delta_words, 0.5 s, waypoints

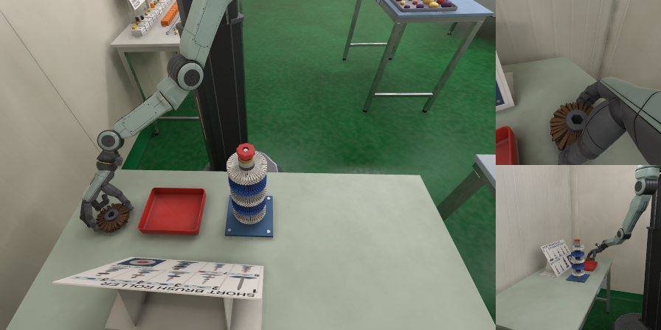R -502 755 440, 31 87 -39, -79 0 -61, 100, tips 19 -3 149, 31 117 150, 8 117 150, -13 49 76. Base. Camera 783, -3 75 66, 100 4 0

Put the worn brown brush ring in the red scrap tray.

R right 5 up 27 away 2 close 15t501530501i499482501m500483499r500501494 B500500500
